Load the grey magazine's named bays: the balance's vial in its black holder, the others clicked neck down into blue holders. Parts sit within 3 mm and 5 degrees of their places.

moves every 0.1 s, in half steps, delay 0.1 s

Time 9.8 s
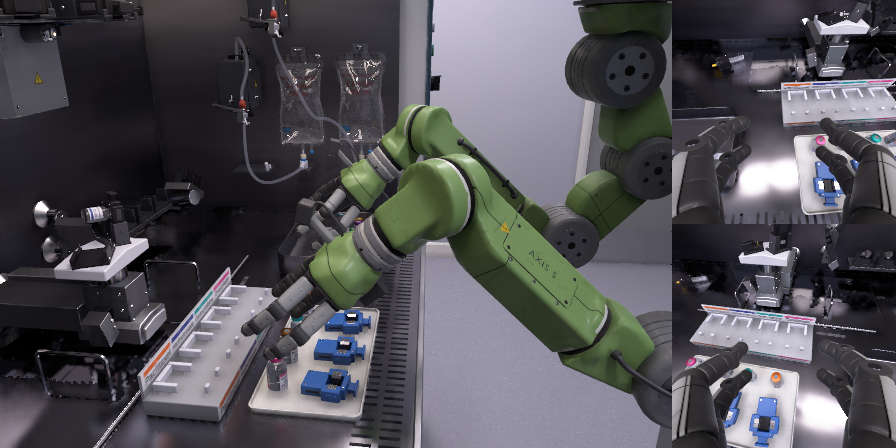C520 R482581468423564497496500600078t518453647i518546647m482546647r482453647e592588468 L476582393426564518524500597078t518547647i518453647m482453647r482547647e584588371

B535497508
B525497506
B513498504
hold
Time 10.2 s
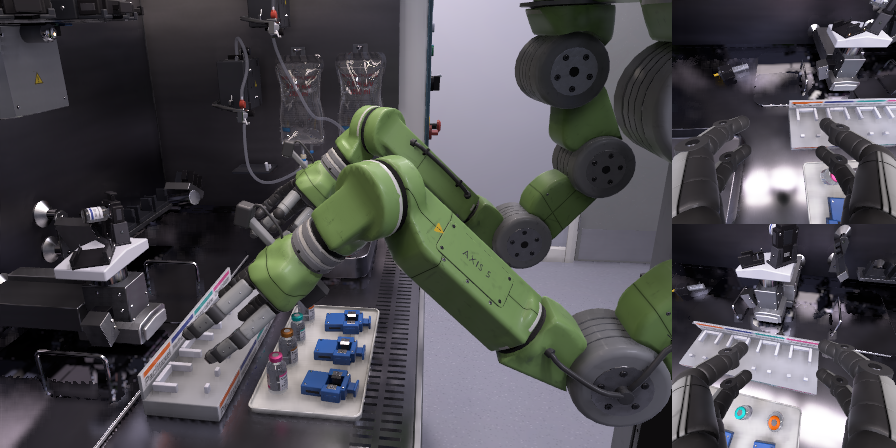C520 R466581468423564495494500600078t518453647i518546647m482546647r482453647e576588470 L461582392425564516521500598078t518547647i518453647m482453647r482547647e570588373

hold
hold
hold
hold
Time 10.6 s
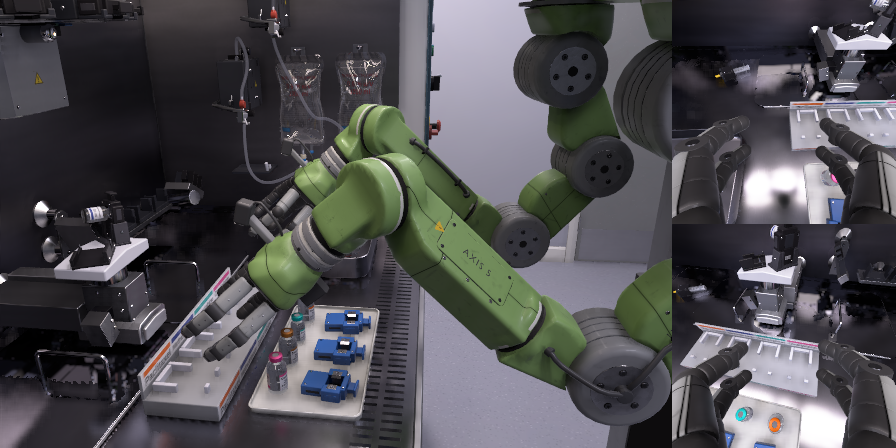C520 R466580467423563495494500600078t518453647i518546647m482546647r482453647e575588471 L462581392425564516521500598078t518547647i518453647m482453647r482547647e569588373

hold
hold
hold
hold
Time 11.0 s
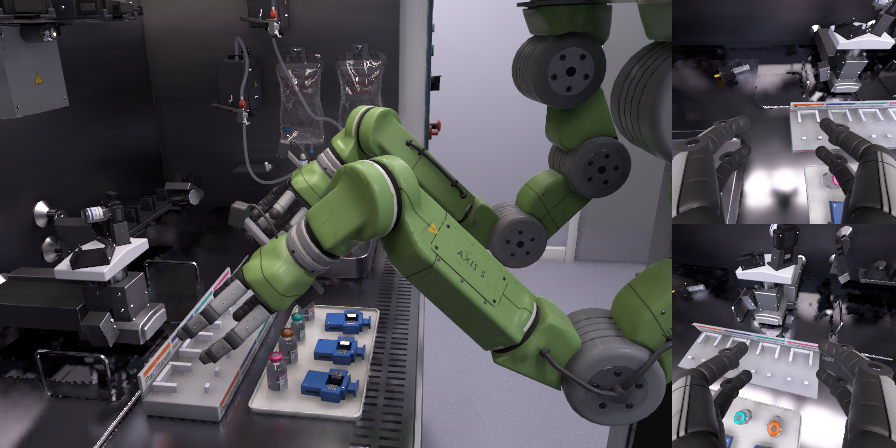C520 R465581468423564495494500600078t518453647i518546647m482546647r482453647e574588471 L461582392425564516521500598078t518547647i518453647m482453647r482547647e569588374

hold
R483492506498492501500
R459484517496480502500
R431474531494468505500
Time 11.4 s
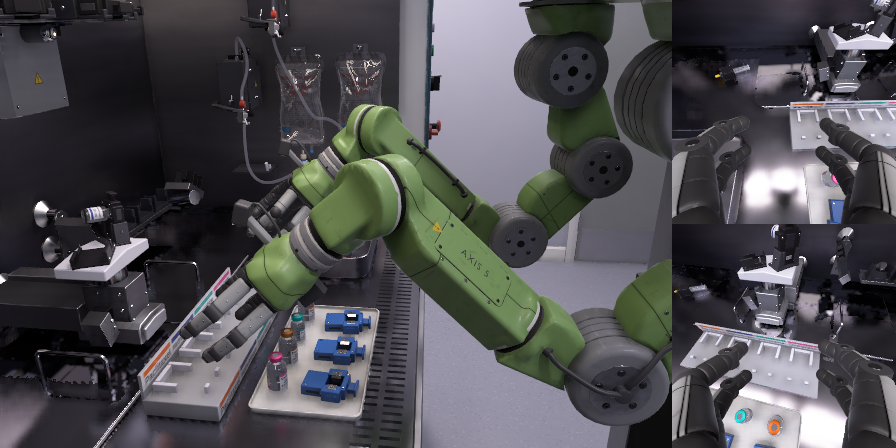C520 R465581467423564494493500600078t518453647i518546647m482546647r482453647e573588471 L462582392425564516521500598078t518547647i518453647m482453647r482547647e569588374

R409464542492458506500
R399456548492452506500
R396452547491450509500
R396452543491452509500
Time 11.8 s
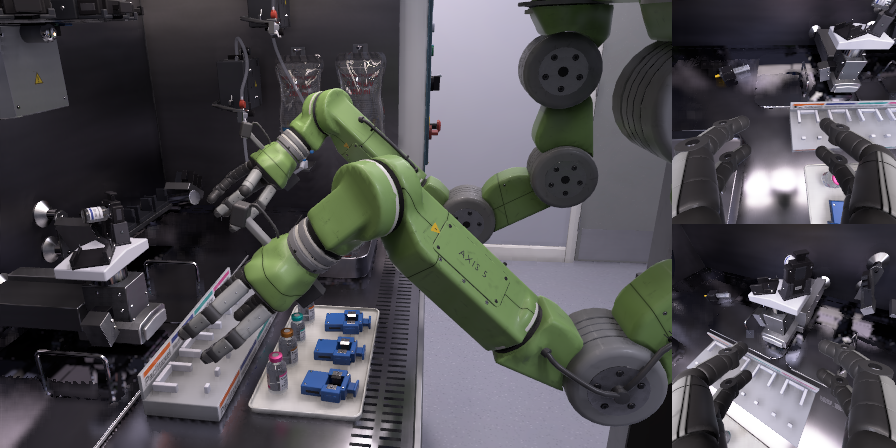C520 R445573475427560467462505592078t518453647i518546647m482546647r482453647e552580480 L461582392425564516521500598078t518547647i518453647m482453647r482547647e569588374

R398452533491456509500
R398454503493468508500
R400456473497482506500
R423466459
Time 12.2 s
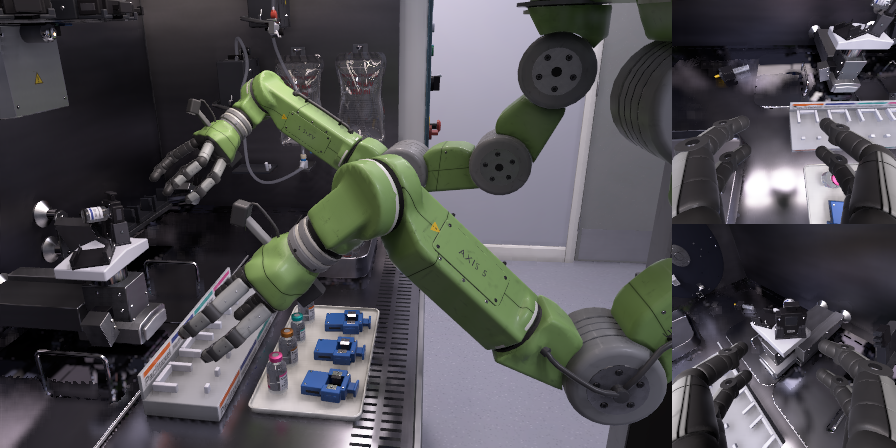C520 R422564480439553441434508575078t518453647i518546647m482546647r482453647e527560492 L461582392425564516521500598078t518547647i518453647m482453647r482547647e569588373

R452478464501500502500
R479490477
hold
hold
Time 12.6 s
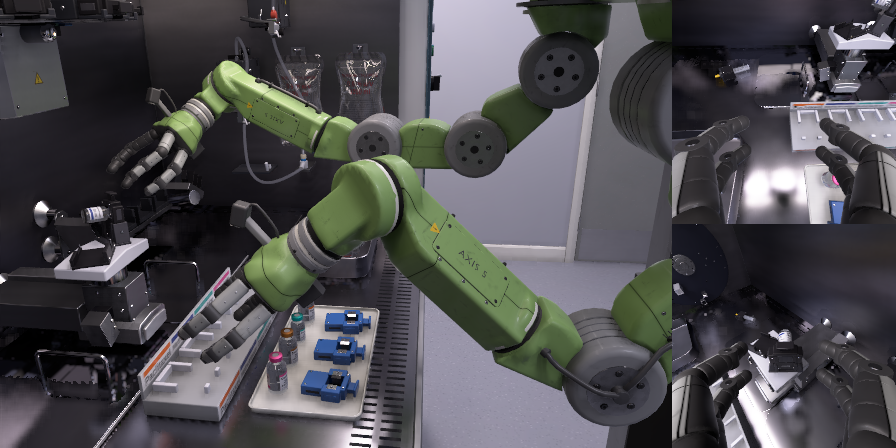C520 R410558473441552439431507572078t518453647i518546647m482546647r482453647e517550491 L461582392425564516521500598078t518547647i518453647m482453647r482547647e569588373

hold
R495504494
R489508488
R485514481
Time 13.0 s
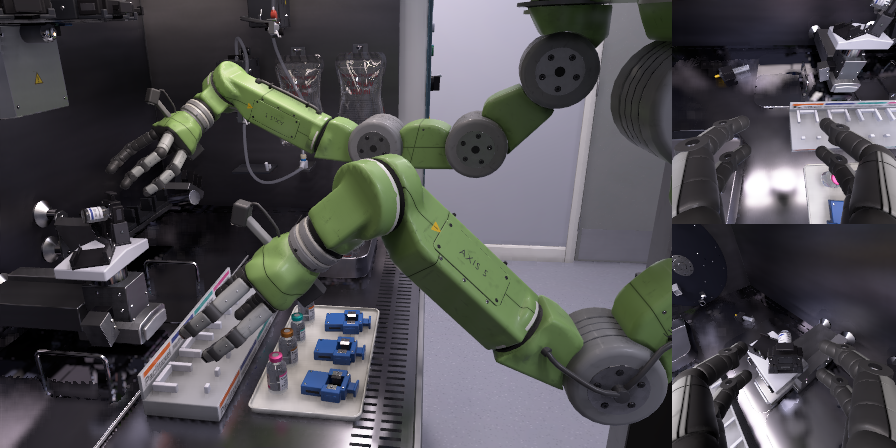C520 R409559473440552439432507573078t518453647i518546647m482546647r482453647e517550491 L461582392425564516521500598078t518547647i518453647m482453647r482547647e569588373

R481518476
R479518477
R482516478
R486514482502502499500
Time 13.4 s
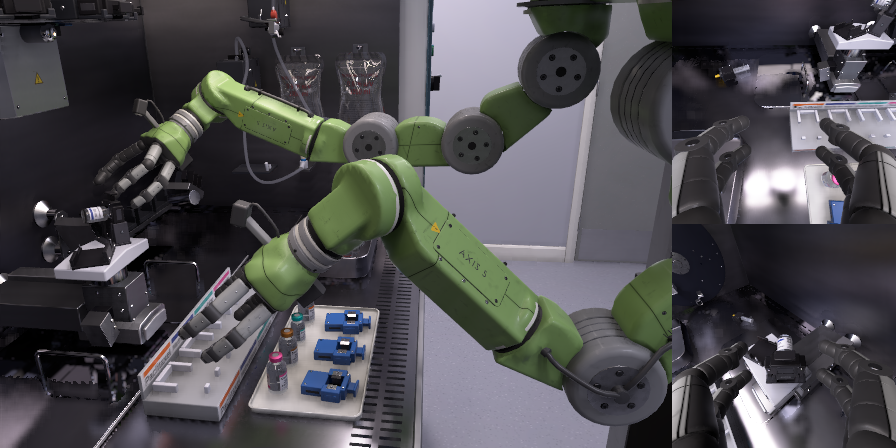C520 R404563469441552439432507573078t518453647i518546647m482546647r482453647e515549489 L461582392425564516521500598078t518547647i518453647m482453647r482547647e569588373

R487510484
R491508487
R495504491
hold
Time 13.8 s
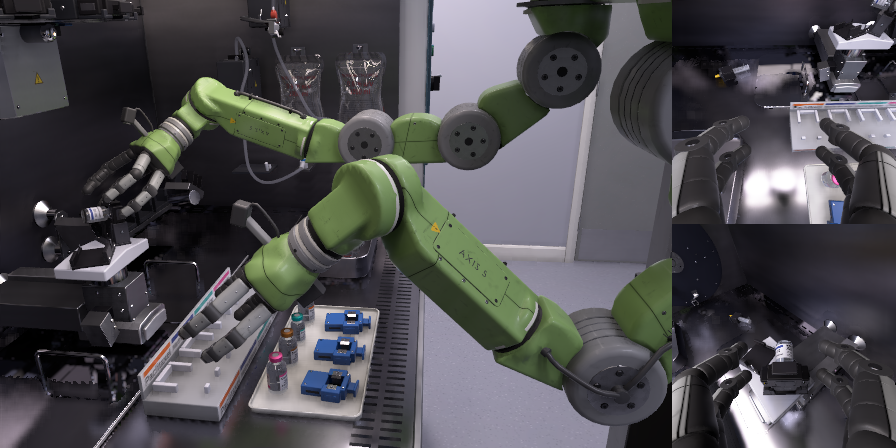C520 R401566465440553440432507573078t518453647i518546647m482546647r482453647e513547487 L461582392425564516521500598078t518547647i518453647m482453647r482547647e569588373

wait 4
R504498498
hold
hold
Rm500482500r500518500
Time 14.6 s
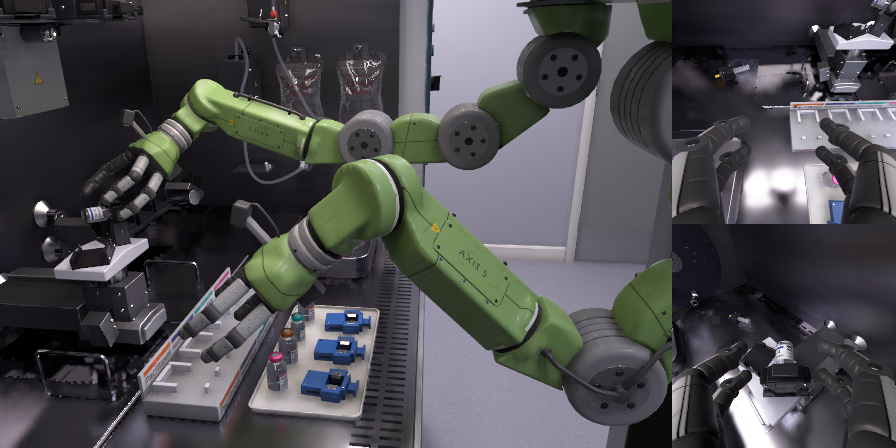C520 R401566465440553440432507573078t518453647i518546647m482546647r482453647e513547486 L461582392425564516521500598078t518547647i518453647m482453647r482547647e569588373

Rm500483500
Rm500483500r500517500
Rm500484499r500516499
Rm500483498r500517498
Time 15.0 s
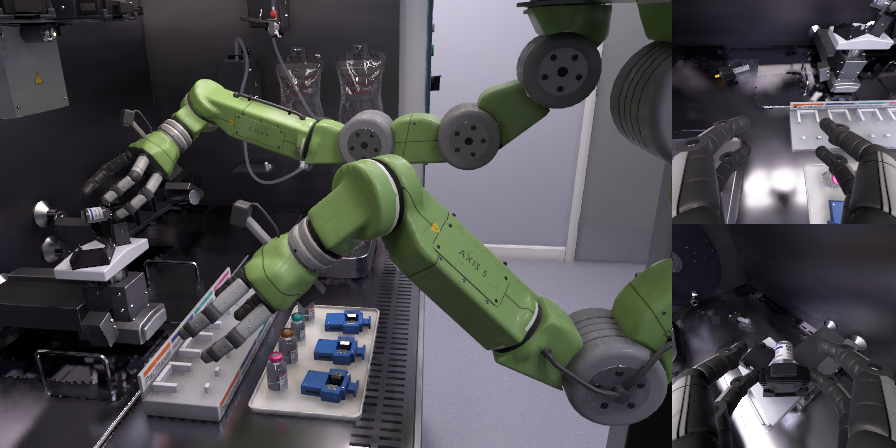C520 R401566465440553440432507573078t518453647i518546647m482535648r482465648e513547486 L461582392425564516521500598078t518547647i518453647m482453647r482547647e569588373

hold
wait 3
R504490498 L499498503506500499500t500494500i500505500m500505500r500495500
R503482501 L498496505516498496500t500488500i500511500m500511500r500489500
R504472503 L493496508528496492500t500488500i500512500m500512500r500488500
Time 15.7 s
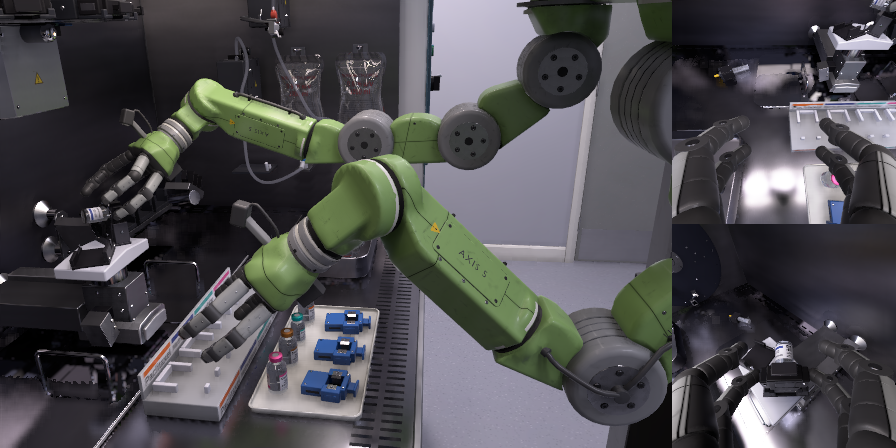C520 R401566465440553440433507573078t518453647i518546647m482535648r482465648e513547486 L461582392425564517521498598075t518546647i518454647m482454647r482546647e569588373

R504464503 L490494512536496491500t500488500i500512500m500512500r500488500
R504458503e493482504 L491494514539496489500t500497499i500505499m500505499r500495499
R508456503501498502500e494488505 L491494514539496489500t500484496i500523494m500523494r500477494
R526460502506494511500 L490494516540498491500t500496500i500504500m500504500r500496500
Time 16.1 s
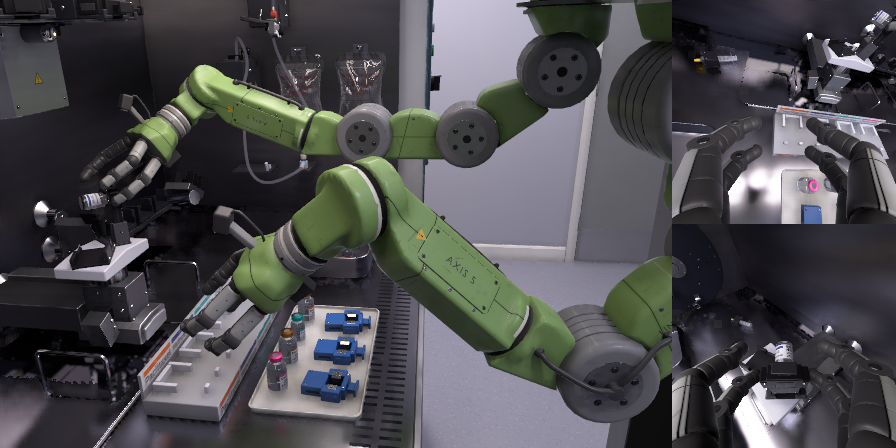C520 R401560465440553440433507573078t518453647i518546647m482535648r482465648e512544487 L459581395428564529518477596049t518532647i518467647m482467647r482533647e566586373

R546464501514488522500 L490496516542498490500t500490498i500514497m500514497r500486497
R564480498520484530500 L491496514542496490500t500504502i500493503m500493503r500507503
R574492495523482535500 L490494516540496491500t500504501i500494502m500494502r500506502
R579508486525478539500 L491496518540496491500
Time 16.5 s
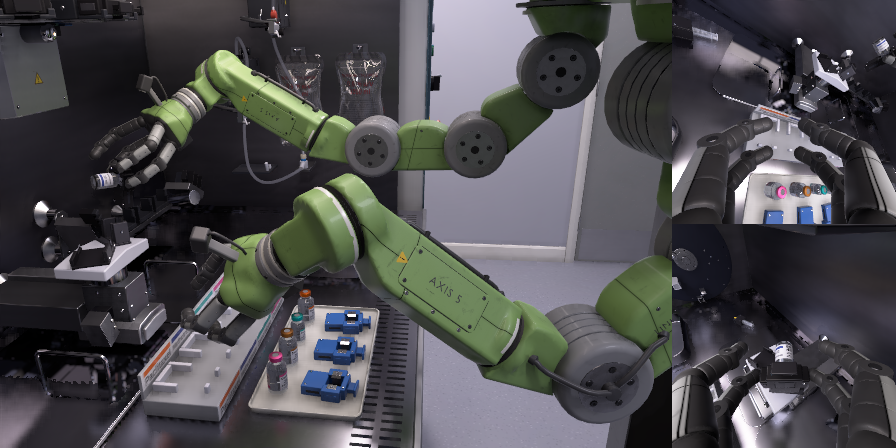C520 R409552466437550440428490568078t518453647i518546647m482535648r482465648e518552487 L456580399433556548511444582027t518523645i518480645m482480645r482520645e564585372

R578518480525478539500 L490496516541496488500
R575530475525478539500 L490496521541496488500
R572538470525478539500 L490496525540496491500
R573544467525478539500 L494498532540496491500
